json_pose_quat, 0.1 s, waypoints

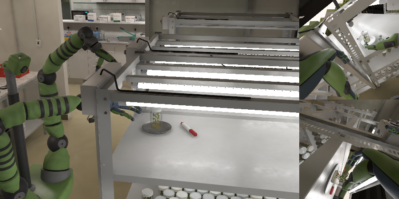R 589 -8 67, 95 -8 -30, 8 100 0, 88, tips 15 -10 143, 24 92 144, 6 93 144. L 395 198 174, 0 0 -100, -100 0 0, 118, tips 15 27 141, 23 -110 144, 6 -110 144. Camera 916 -1443 688, -17 92 -35, 98 18 0
{"right": {"position": [0.589, -0.008, 0.067], "rotation": [0.591, 0.034, 0.806, -0.023], "gripper": 0.088, "thumb": [0.015, -0.010, 0.143], "index": [0.024, 0.092, 0.144], "middle": [0.006, 0.093, 0.144]}, "left": {"position": [0.395, 0.198, 0.174], "rotation": [0.001, 0.707, -0.707, 0.000], "gripper": 0.118, "thumb": [0.015, 0.027, 0.141], "index": [0.023, -0.110, 0.144], "middle": [0.006, -0.110, 0.144]}}

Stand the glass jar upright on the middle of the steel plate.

{"right": {"position": [0.548, -0.017, 0.069], "rotation": [0.590, 0.041, 0.806, -0.024], "thumb": [0.015, -0.011, 0.143], "middle": [0.006, 0.093, 0.143]}, "left": {"position": [0.395, 0.197, 0.174], "rotation": [0.000, 0.707, -0.707, 0.000]}}
